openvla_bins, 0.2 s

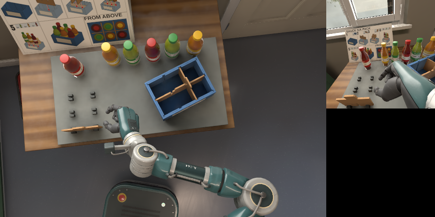R -177 29 1010, -68 -5 74, 17 -98 10, 11, tips 15 29 124, 15 65 125, 7 44 74, -10 40 66, -21 39 59. Base. Camera 1155, 0 -11 -99

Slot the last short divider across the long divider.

99 139 130 128 127 105 29 128 128 128 128 128 128 128 128 128 128 128 128 128 128 128 128 128 128
